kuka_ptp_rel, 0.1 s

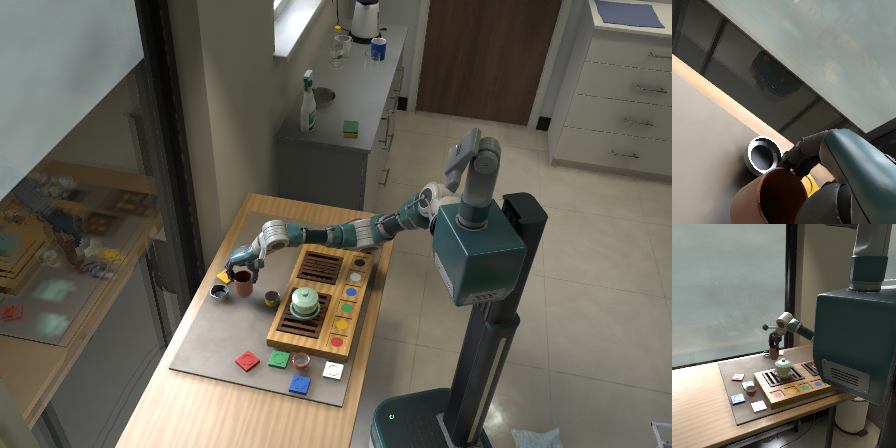R joints 26 32 -12 92 14 -81 35, 612 -325 104, 0 0 -100, 90 -44 0, 50, tips 15 15 124, 24 81 126, 6 79 125, -10 41 57, -22 42 51. Torso joints 714. Base. Camera 703 1066 1538, -20 -73 -66, -97 23 4

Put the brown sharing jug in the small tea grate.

PTP_REL {A1 -3.43, A2 1.84, A3 2.25, A4 5.21, A5 1.38, A6 -2.07, A7 0.55}
GRIP(35.0)
SET_ring({ring_x 0.2, ring_y 1.4, ring_z -0.9})
